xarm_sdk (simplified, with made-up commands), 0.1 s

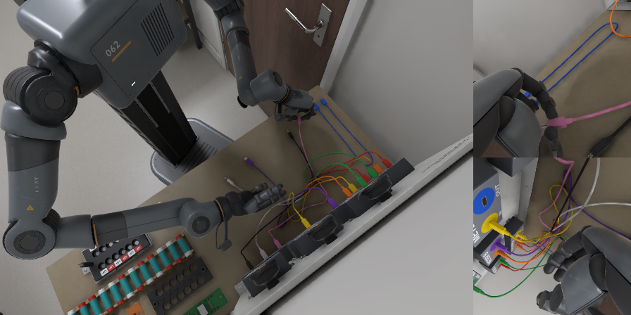R 539 -70 178, 49 81 33, 16 28 -94, 25, tips 17 26 124, 25 67 125, 6 67 125, -13 40 66. L 459 212 40, 10 -9 -99, -63 -78 1, 1, tips 16 -32 107, 25 -55 109, 6 -45 63, -14 -42 57. Base. Camera 586 -229 911, -25 23 -94, 82 56 -8
right.set_servo_cartesian([539.4, -70.5, 178.5, -70.9, 0.4, -30.8])
right.set_gripper_position(218)
right.move_thumb(16.7, 26.0, 124.0)
right.move_index(25.4, 67.3, 125.1)
right.move_middle(5.6, 67.0, 124.7)
right.move_ring(-13.1, 40.2, 66.3)
left.set_servo_cartesian([459.4, 212.2, 39.7, 179.5, -7.6, -39.1])
left.set_gripper_position(13)
left.move_thumb(16.5, -32.3, 107.1)
left.move_index(24.7, -55.2, 109.3)
left.move_middle(5.6, -45.2, 63.2)
left.move_ring(-13.5, -42.3, 56.6)
base.move(0.0, 0.0, 0.0)

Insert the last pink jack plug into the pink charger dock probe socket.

right.set_servo_cartesian([524.3, -58.9, 176.6, -66.8, 1.7, -26.2])
right.set_gripper_position(220)
right.move_thumb(16.8, 26.1, 124.0)
right.move_index(25.5, 68.0, 125.1)
right.move_middle(5.6, 67.5, 124.7)
right.move_ring(-13.4, 40.8, 65.6)
left.set_servo_cartesian([473.4, 176.2, 66.7, 177.6, -1.2, -51.9])
left.set_gripper_position(0)
left.move_thumb(17.7, -37.0, 105.1)
left.move_index(23.7, -49.8, 106.2)
left.move_middle(5.6, -45.2, 63.1)
left.move_ring(-13.4, -42.7, 56.1)
